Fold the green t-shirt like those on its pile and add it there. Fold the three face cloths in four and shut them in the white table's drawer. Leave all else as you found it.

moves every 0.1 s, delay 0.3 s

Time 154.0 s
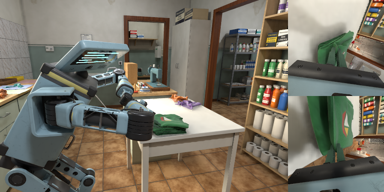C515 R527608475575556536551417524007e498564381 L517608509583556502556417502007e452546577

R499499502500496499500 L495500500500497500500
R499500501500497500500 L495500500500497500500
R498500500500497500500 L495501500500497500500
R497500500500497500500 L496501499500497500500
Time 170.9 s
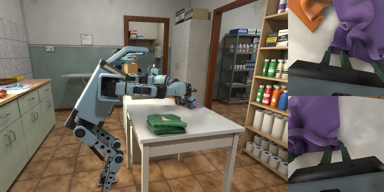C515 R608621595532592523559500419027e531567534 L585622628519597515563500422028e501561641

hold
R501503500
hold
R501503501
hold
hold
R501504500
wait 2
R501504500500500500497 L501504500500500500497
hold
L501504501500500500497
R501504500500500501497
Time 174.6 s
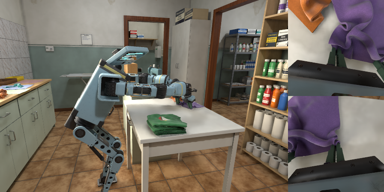C515 R609620596532592523559500419005e531567535 L585622628520597515563499422005e501561642

hold
L500504500
R501505500
hold
R500504500
hold
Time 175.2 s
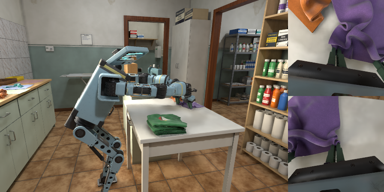C515 R609620596532592523559500419005e531567535 L585622628520597515563499422005e501561642

hold
R497500498499501502490 L497499500502502499500
R494494496499502503500 L494492500503505496500
R490486495499504503500 L490484500504507495500
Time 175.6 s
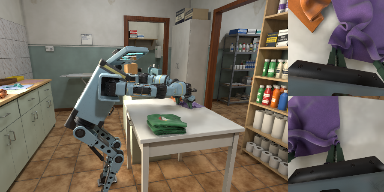C515 R609620596532592523559499419005e531567535 L586622628520597515563499422005e501561642

R485478494498505502500 L487477500505509495500
R481475494499506502500 L484475500503509497500
R479476494499507502500 L483475502500507499500
R477477495499507501500 L484476503499507501500
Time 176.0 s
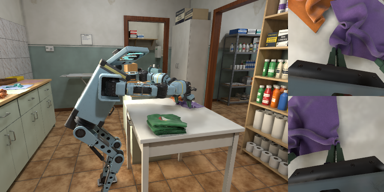C515 R604615594530593519554500416004e532564530 L582616628528594519554500416005e500552656

R475477495500507501500 L484476504500507501500
R475476495500507501500 L484476504500507501500
R476475495499507501500e499484487 L484476504499507501500
R476476497499506502500 L484476504499506502500
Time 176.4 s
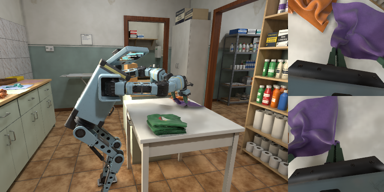C515 R594604592531594516545500411004e532560521 L574605629531594516545500411005e497544668

R477476497499505503500 L485476504499505503500
R477476498499505503500 L485476503499505503500
R477476498499506503500 L485476504500505503500
R477475499499506503500 L484475504500505503500
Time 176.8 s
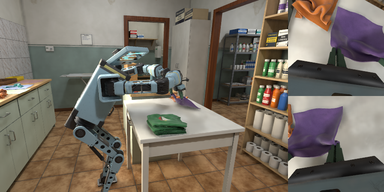C515 R584593590530595512537500407004e532554516 L568594631530595512536500407005e492537675

R477475499499505503500 L484475503499505503500
R479474499499505503500e498483501 L485474503499505503500e496494505
R480474499499505503500e497482502 L485474502499505503500e490486507
R481473499499504502500 L485474502499504502500
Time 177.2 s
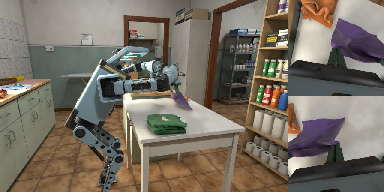C515 R573582590527596509529500404004e531548515 L561583632527596509529500404005e488532680

R482471499499502502500 L485471502499502502500
R484472499499501503500e496483503 L484473501500501503500
R485471499e493473501 L485471501500500502500
R486471499499500502500e491471501 L485470500499500502500
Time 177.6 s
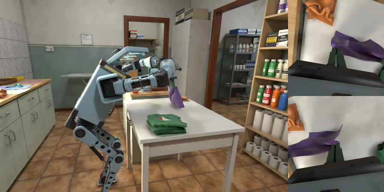C515 R565570589524597506523500403003e530541516 L554571633524597506523500403005e484526683

R487470499499500503500e490472502 L486470500499500502500
R490476499e492479502 L489476500500500502500
R494483499 L492483500
R497492500 L496491500500500501500
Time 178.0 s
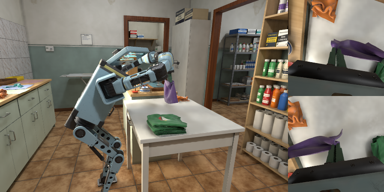C515 R558556589521598505523500403003e527529517 L548558634521598505523500403005e481520683

R499497500 L499497500
hold
hold
hold
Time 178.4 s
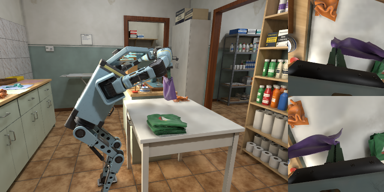C515 R557552589520598505523500403003e525526517 L545553634520598505523500403005e480518682

L500500500
hold
hold
hold
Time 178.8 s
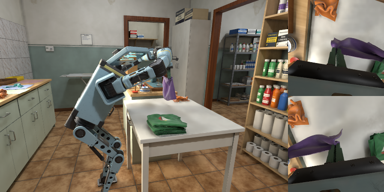C515 R557552589520598505523500403003e525526517 L545553634520598505523500403005e480518682

hold
hold
hold
hold
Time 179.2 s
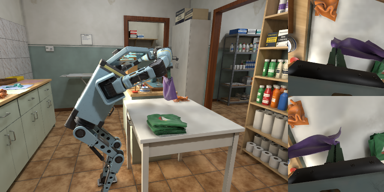C515 R557552589520598505523500403003e525526517 L545553634520598505523500403005e480518682

hold
hold
hold
hold
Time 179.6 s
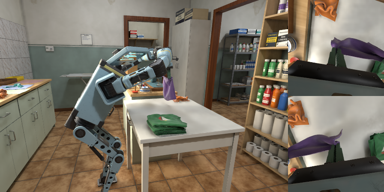C515 R557552589520598505523500403003e525526517 L545553634520598505523500403005e480518682

hold
hold
hold
hold
